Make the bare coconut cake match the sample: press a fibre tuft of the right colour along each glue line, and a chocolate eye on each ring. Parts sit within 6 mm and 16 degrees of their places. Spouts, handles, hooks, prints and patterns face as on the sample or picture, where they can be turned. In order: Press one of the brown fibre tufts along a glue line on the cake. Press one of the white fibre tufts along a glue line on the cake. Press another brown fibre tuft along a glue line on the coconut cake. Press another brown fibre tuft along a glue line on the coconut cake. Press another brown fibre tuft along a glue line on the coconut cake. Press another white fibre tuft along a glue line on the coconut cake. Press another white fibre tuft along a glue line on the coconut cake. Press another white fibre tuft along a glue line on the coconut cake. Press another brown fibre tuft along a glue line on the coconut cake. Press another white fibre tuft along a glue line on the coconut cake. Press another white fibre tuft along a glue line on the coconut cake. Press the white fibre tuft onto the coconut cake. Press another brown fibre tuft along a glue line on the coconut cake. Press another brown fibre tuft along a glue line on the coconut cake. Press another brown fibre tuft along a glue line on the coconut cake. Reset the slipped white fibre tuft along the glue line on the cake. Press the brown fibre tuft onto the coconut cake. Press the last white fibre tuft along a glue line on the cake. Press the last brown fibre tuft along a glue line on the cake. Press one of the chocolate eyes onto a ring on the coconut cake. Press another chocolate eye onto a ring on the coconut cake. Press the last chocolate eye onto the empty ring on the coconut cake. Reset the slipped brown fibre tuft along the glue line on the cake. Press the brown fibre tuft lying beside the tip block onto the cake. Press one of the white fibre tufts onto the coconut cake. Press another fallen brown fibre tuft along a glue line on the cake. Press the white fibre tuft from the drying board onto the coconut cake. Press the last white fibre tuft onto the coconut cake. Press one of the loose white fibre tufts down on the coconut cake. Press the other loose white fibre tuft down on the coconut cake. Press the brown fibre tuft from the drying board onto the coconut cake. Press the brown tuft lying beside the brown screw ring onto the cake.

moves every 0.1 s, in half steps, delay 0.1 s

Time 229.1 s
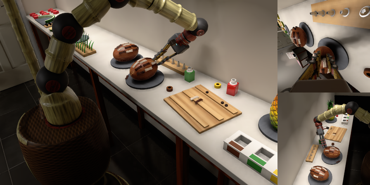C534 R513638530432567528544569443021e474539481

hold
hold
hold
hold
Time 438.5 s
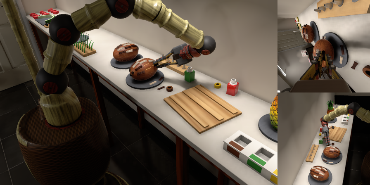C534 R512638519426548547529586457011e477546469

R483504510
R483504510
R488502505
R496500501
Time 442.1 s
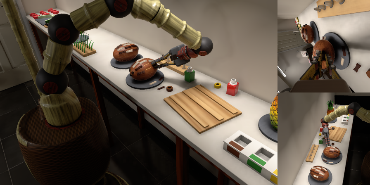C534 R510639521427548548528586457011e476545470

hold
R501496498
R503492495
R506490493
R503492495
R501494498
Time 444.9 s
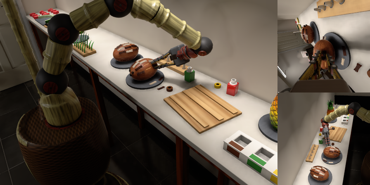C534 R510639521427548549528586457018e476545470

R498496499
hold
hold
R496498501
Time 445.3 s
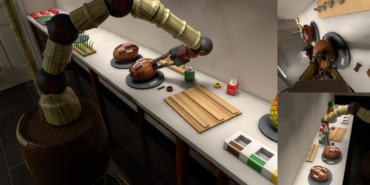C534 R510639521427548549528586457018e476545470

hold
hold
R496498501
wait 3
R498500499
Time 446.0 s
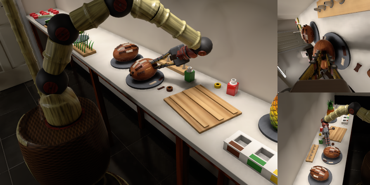C534 R510639521427548549528586457018e475545470

hold
R498498499
hold
hold
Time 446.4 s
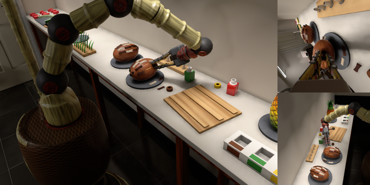C534 R510639521427548549528586457018e476545470

hold
hold
R498498499500500500491
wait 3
R496496499
hold
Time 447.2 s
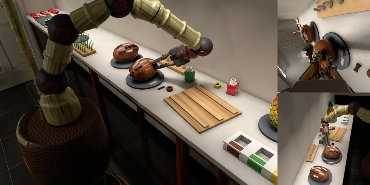C534 R510639521427548549528586457012e476545470

hold
hold
R501496498500500500497
hold
R503494497
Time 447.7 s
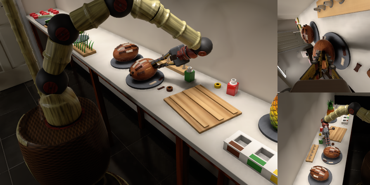C534 R510639520427548549528586457011e476545470

R505490495
R505490495
R503494497
hold
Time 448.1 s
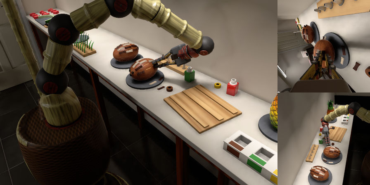C534 R511638520427548549528586457011e476545469

R499496498
hold
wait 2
R491502502
R486504505500498500500
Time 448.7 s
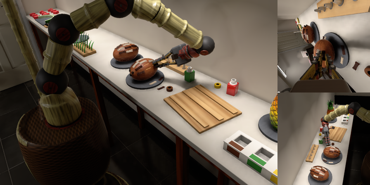C534 R511638519427548549528586457011e476545469

R486504505
R491500504
hold
R496498501
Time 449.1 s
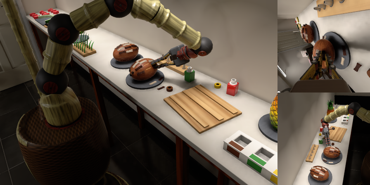C534 R510639520427548548528586457011e476545470

hold
hold
R496498501500500500507
hold
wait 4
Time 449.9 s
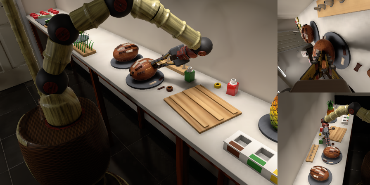C534 R510639520427548548528586457012e476545470

hold
hold
R496498501
R498496499
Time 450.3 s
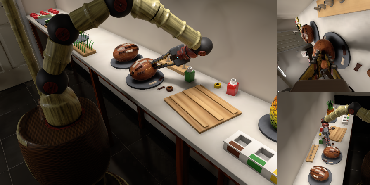C534 R510639520427548548528586457017e476545470

hold
hold
hold
hold
hold
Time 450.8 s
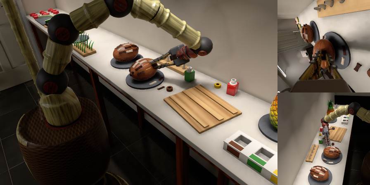C534 R510639520427548548528586457018e476545470

R496498501
hold
hold
R496500499
R498500499
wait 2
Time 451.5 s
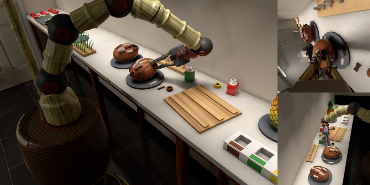C534 R510639520427548548528586457018e476545470

hold
R498498499500500500491
hold
hold
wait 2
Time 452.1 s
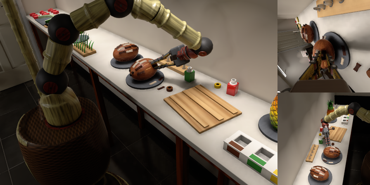C534 R510639520426548548528586457014e476545470

hold
hold
R499494498
R501492496
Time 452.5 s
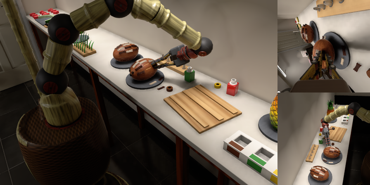C534 R510639520426548548528586457011e476545470

R505492495
R505490495
R503492497
R501494498
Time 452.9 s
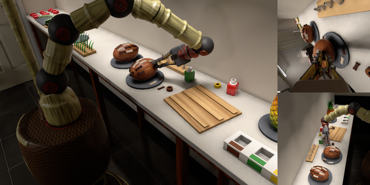C534 R511638519426548548528586457011e476545469

hold
hold
hold
R493502502
R488504505
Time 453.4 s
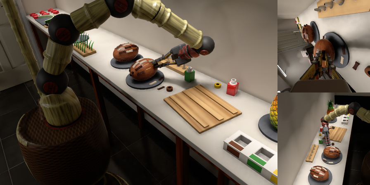C534 R511638520426548548528586457011e476545470

R488504505
R493500504
R496498501
hold
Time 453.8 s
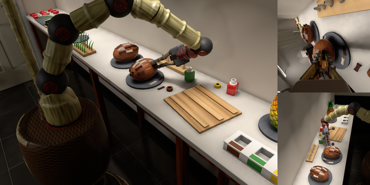C534 R510639521427548548528586457011e476545470

R496498499
hold
hold
R496498501
hold
hold
hold
R496498501500500500507
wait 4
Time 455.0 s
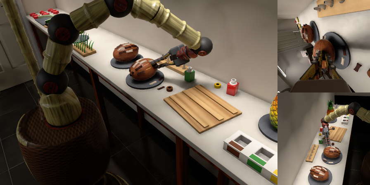C534 R510639520427548548528586457015e476545470

hold
hold
R496498499
hold
hold
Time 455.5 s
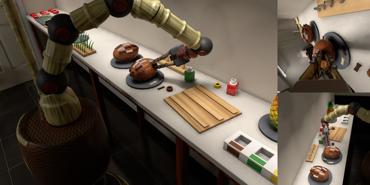C534 R510639520427548548528586457018e476545470

hold
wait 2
R498496499
R501496498
hold
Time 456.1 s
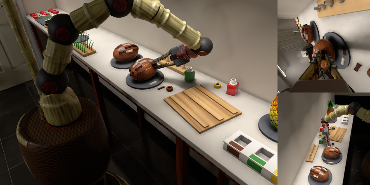C534 R510639520426548548528586457018e476545470

hold
R498496499
hold
hold
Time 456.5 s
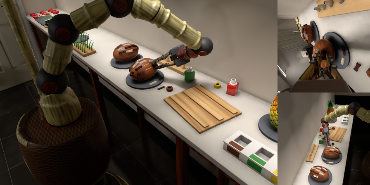C534 R510639520426548548528586457018e476545470

hold
R498498499
R496500499
R496500499
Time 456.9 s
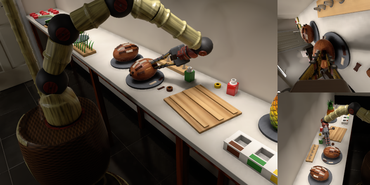C534 R510639520426548548528586457018e476545470

hold
hold
hold
R498498499501500498491
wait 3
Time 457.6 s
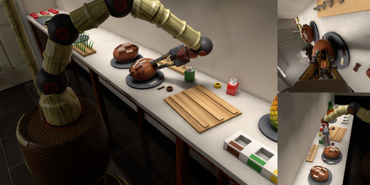C534 R510639520427548548529586457018e476545470

hold
hold
R498496499
R501494498500500500497
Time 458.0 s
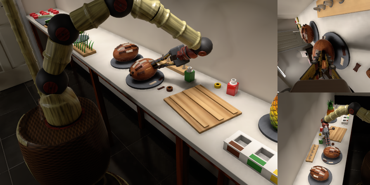C534 R510639520427548548529586457011e476545470

R503492497
R506490493
R505490495
R503492497
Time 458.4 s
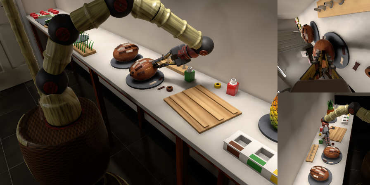C534 R511638519427548548529586457011e476545469

hold
hold
hold
R491502502
R486504505
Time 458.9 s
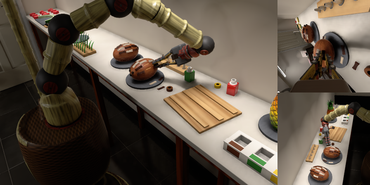C534 R511638519427548548529586457011e476545469

R488504505
R491500504
hold
hold
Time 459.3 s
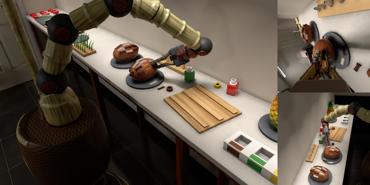C534 R509639520427548548529586457011e475544470

R496498501
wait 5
R496498501500500500507
hold
hold
hold
hold
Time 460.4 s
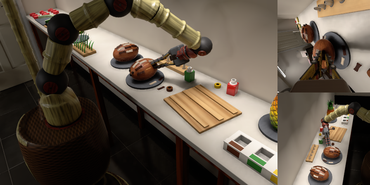C534 R509639520427548548529586457017e475544470

hold
hold
R496498501
R498498499
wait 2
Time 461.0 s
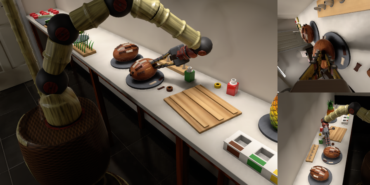C534 R510639520427548548529586457017e475545470

hold
R498496499
hold
R499496498
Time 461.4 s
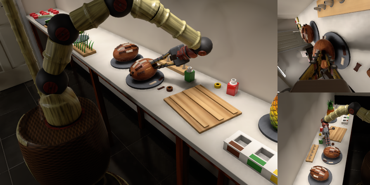C534 R510639520427548548528586457018e475545470

hold
hold
hold
hold
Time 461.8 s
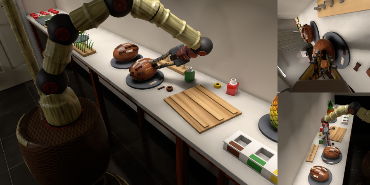C534 R510639520427548548528586457018e475545470

R498498499
R498500499
hold
hold
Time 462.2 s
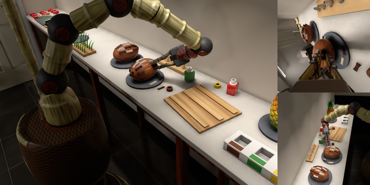C534 R510639520427548548528586457018e476545470

hold
R496496499500500500491
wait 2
R498498499
hold
